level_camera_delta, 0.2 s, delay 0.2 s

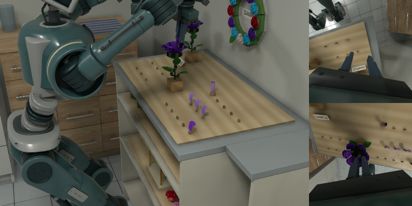R 88 476 1491, -11 98 14, 61 18 -77, 9. L -76 534 1815, 1 100 0, 19 0 98, 41. Base. Camera 713, -1 45 89, 100 2 0

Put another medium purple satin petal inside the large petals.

R497518499500499499498 B500500500
